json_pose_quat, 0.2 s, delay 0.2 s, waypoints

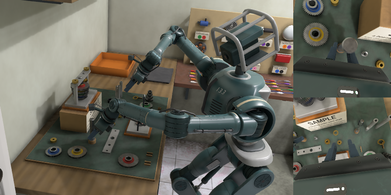R 487 -227 177, 54 -15 -83, -26 -96 0, 36. L 656 7 53, 52 -19 -83, -35 -94 0, 30. Base. Camera 609 1103 825, -15 -87 -46, -99 13 8
{"right": {"position": [0.487, -0.227, 0.177], "rotation": [0.041, 0.948, -0.126, 0.288], "gripper": 0.036}, "left": {"position": [0.656, 0.007, 0.053], "rotation": [0.050, 0.941, -0.171, 0.286], "gripper": 0.030}, "base": [0.000, 0.000, 0.000]}

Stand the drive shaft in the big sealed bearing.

{"right": {"position": [0.527, -0.315, 0.197], "rotation": [0.038, 0.950, -0.125, 0.284]}, "left": {"position": [0.656, 0.007, 0.051], "rotation": [0.050, 0.940, -0.171, 0.291], "gripper": 0.000}}
